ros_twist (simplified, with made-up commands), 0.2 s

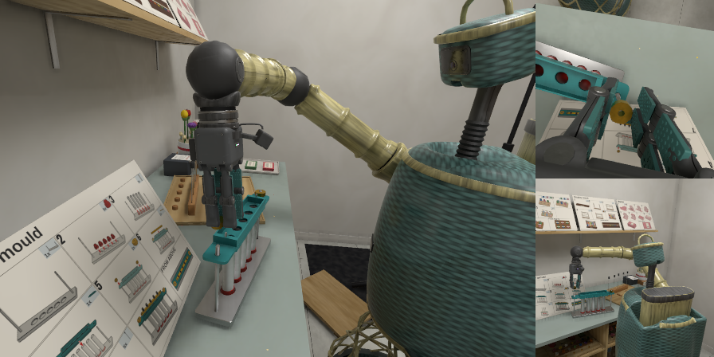R 481 339 239, -14 6 -99, -12 99 8, 29. Base. Camera 282 745 474, 28 -89 -35, -94 -33 8

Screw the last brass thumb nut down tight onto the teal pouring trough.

twist: {linear: {x: -0.001, y: -0.005, z: -0.047}, angular: {x: 0.01, y: -0.03, z: 0.00}}
gripper: {position: 0.023}
cmd_vel: {linear: {x: 0.000, y: 0.000}, angular: {z: 0.00}}
